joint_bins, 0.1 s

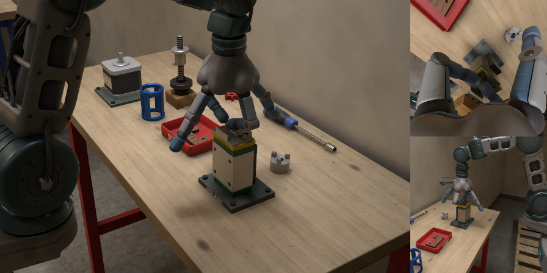R joints 6 -16 15 98 0 68 97, 599 51 940, 0 0 -100, 5 -100 0, 9, tips 0 -14 127, 112 0 148, 0 14 127, -113 0 148. Torso joints 519. Camera 147 -634 1396, 44 75 -50, 86 -51 -1

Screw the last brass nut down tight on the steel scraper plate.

133 121 129 127 128 128 85 16 128 128 128 130 128 127 128 128 128 126 128 126 128
